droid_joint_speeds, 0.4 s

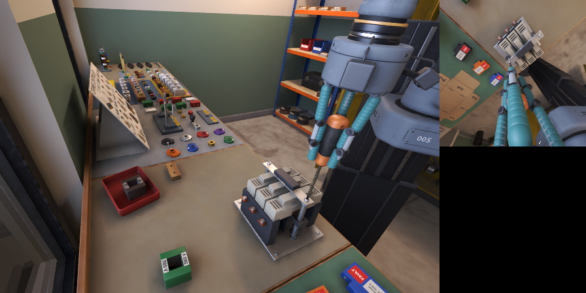R joints -14 78 11 120 -17 56 -38, 335 -230 1117, -1 -4 -100, -63 -77 4, 28. Torso joints 884. Base. Camera 732 -283 1345, -78 -32 -54, -41 91 4

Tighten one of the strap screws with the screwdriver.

[-0.06, 0.07, 0.07, -0.11, -0.03, 0.11, 1.89, 0.85, 0.000, 0.000, 0.000, 0.000]
